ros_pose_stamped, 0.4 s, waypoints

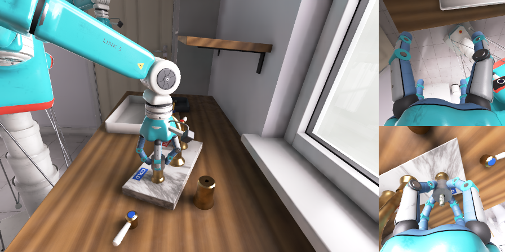R 260 -647 89, 0 -1 -100, -81 59 -1, 28, tips 0 -20 122, 21 0 123, 0 21 122, -20 0 122. L 412 74 299, 0 0 -100, 0 -100 0, 126, tips 0 73 123, 73 0 123, 0 -73 123, -73 0 123. Base. Camera 46 -966 379, 63 64 -44, 74 -67 9
right_pose: {position: {x: 0.2604, y: -0.6475, z: 0.0894}, orientation: {x: 0.454, y: -0.891, z: 0.003, w: 0.000}}
right_gripper: {position: 0.0281}
right_thumb: {thumb_x: 0.0000, thumb_y: -0.0202, thumb_z: 0.1220}
right_index: {index_x: 0.0211, index_y: 0.0000, index_z: 0.1226}
right_middle: {middle_x: 0.0000, middle_y: 0.0213, middle_z: 0.1224}
right_ring: {ring_x: -0.0205, ring_y: 0.0000, ring_z: 0.1220}
left_pose: {position: {x: 0.4122, y: 0.0737, z: 0.2986}, orientation: {x: -1.000, y: 0.000, z: 0.001, w: 0.000}}
left_gripper: {position: 0.1261}
left_thumb: {thumb_x: 0.0000, thumb_y: 0.0727, thumb_z: 0.1231}
left_index: {index_x: 0.0728, index_y: 0.0000, index_z: 0.1231}
left_middle: {middle_x: 0.0000, middle_y: -0.0728, middle_z: 0.1231}
left_ring: {ring_x: -0.0728, ring_y: 0.0000, ring_z: 0.1231}
base: {forward: 0.0000, left: 0.0000, turn_left: 0.000}

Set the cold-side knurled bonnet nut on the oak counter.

right_pose: {position: {x: 0.2606, y: -0.6470, z: 0.0896}, orientation: {x: 0.566, y: -0.824, z: 0.003, w: 0.002}}
right_gripper: {position: 0.0135}
right_thumb: {thumb_x: 0.0000, thumb_y: -0.0012, thumb_z: 0.1120}
right_index: {index_x: -0.0079, index_y: 0.0000, index_z: 0.1056}
right_middle: {middle_x: 0.0000, middle_y: -0.0067, middle_z: 0.1054}
right_ring: {ring_x: 0.0065, ring_y: 0.0000, ring_z: 0.1060}
left_pose: {position: {x: 0.4122, y: 0.0741, z: 0.2985}, orientation: {x: -1.000, y: 0.000, z: 0.000, w: 0.000}}
base: {forward: -0.0001, left: 0.0000, turn_left: 0.000}
